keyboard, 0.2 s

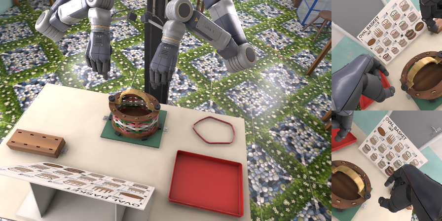R -168 540 602, 0 100 0, -1 0 -100, 17, tips 15 24 125, 15 69 125, 6 43 74, -10 40 66, -21 39 60. L 11 539 569, 0 100 0, 36 0 93, 17, tips 15 -24 124, 15 -69 125, 6 -44 75, -10 -40 66, -22 -39 60. Base. Camera 813, 6 77 63, 100 -7 0

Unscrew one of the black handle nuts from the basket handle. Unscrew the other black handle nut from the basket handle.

R> x1 B 4 -11 1.1
